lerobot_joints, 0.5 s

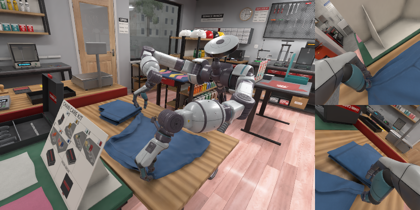R joints 153 50 -121 116 -102 96 -47, 701 -295 82, -2 9 -100, 31 -95 -9, 48, tips 21 24 153, 30 92 155, 6 92 154. L joints 120 20 -78 42 67 -63 23, 1080 193 36, -9 0 -100, -100 1 9, 0, tips 22 -45 154, 32 -63 155, 5 -58 154. Torso joints 285. Base. Camera 1432 557 572, -67 -63 -39, -69 72 5
{"right_j1.pos": 152.8, "right_j2.pos": 50.4, "right_j3.pos": -120.8, "right_j4.pos": 115.7, "right_j5.pos": -102.4, "right_j6.pos": 95.8, "right_j7.pos": -47.0, "right_grip.pos": 40, "right_thumb_x.pos": 21.3, "right_thumb_y.pos": 23.9, "right_thumb_z.pos": 153.4, "right_index_x.pos": 29.8, "right_index_y.pos": 92.2, "right_index_z.pos": 154.8, "right_middle_x.pos": 5.6, "right_middle_y.pos": 91.8, "right_middle_z.pos": 154.5, "left_j1.pos": 120.4, "left_j2.pos": 19.8, "left_j3.pos": -78.2, "left_j4.pos": 41.5, "left_j5.pos": 67.1, "left_j6.pos": -62.8, "left_j7.pos": 23.0, "left_grip.pos": 0, "left_thumb_x.pos": 21.9, "left_thumb_y.pos": -45.3, "left_thumb_z.pos": 153.9, "left_index_x.pos": 31.8, "left_index_y.pos": -63.0, "left_index_z.pos": 155.1, "left_middle_x.pos": 4.8, "left_middle_y.pos": -57.9, "left_middle_z.pos": 153.8, "t1.pos": 284.8, "forward.pos": 0.0, "left.pos": 0.0, "turn_left.pos": 0.0}

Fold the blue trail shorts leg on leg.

{"right_j1.pos": 155.7, "right_j2.pos": 50.0, "right_j3.pos": -118.4, "right_j4.pos": 115.5, "right_j5.pos": -102.1, "right_j6.pos": 96.9, "right_j7.pos": -54.3, "right_grip.pos": 40, "right_thumb_x.pos": 21.2, "right_thumb_y.pos": 24.1, "right_thumb_z.pos": 153.4, "right_index_x.pos": 29.8, "right_index_y.pos": 92.1, "right_index_z.pos": 154.8, "right_middle_x.pos": 5.6, "right_middle_y.pos": 92.2, "right_middle_z.pos": 154.3, "left_j1.pos": 120.4, "left_j2.pos": 19.7, "left_j3.pos": -78.2, "left_j4.pos": 41.4, "left_j5.pos": 67.1, "left_j6.pos": -62.8, "left_j7.pos": 22.9, "left_grip.pos": 0, "left_thumb_x.pos": 25.2, "left_thumb_y.pos": -77.0, "left_thumb_z.pos": 140.9, "left_index_x.pos": 28.3, "left_index_y.pos": -42.9, "left_index_z.pos": 146.1, "left_middle_x.pos": 6.5, "left_middle_y.pos": -51.0, "left_middle_z.pos": 149.8, "t1.pos": 284.8, "forward.pos": 0.0, "left.pos": -0.1, "turn_left.pos": 0.0}
